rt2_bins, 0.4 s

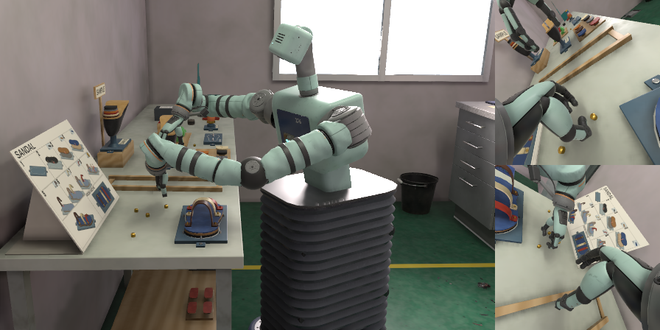R 470 -232 152, 0 0 -100, 95 30 0, 71, tips 13 -3 104, 18 81 105, 3 81 106. L 543 -102 43, -10 2 -99, 19 98 0, 13, tips 14 -21 90, 14 -58 91, 5 -36 62. Base. Camera 1001 1307 548, -45 -85 -27, -88 47 1

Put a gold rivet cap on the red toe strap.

0 128 128 128 128 128 128 32 128 128 128 128 128 128 128 128 128 127 128 120 128 128 128 213 128 128 128 128 128 128 128 128 128 128 128 128
